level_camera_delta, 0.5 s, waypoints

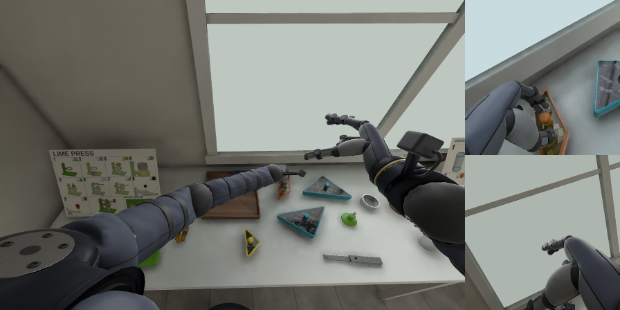R 203 249 317, -60 45 66, 59 -30 75, 96, tips 15 -12 123, 24 105 124, 6 106 125, -10 40 67, -21 39 60. L 253 679 516, 34 94 -3, -22 6 -97, 35, tips 15 -22 124, 24 -72 126, 7 -72 125, -10 -40 66, -21 -39 59. Base. Camera 1595, 0 69 72, 100 0 0

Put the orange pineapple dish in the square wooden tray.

R499500500t500500500i499500500m500500500r500500500l499500500 L499500500500500500490t500496500i500507500m500506500r500500500l500500500 B500500500
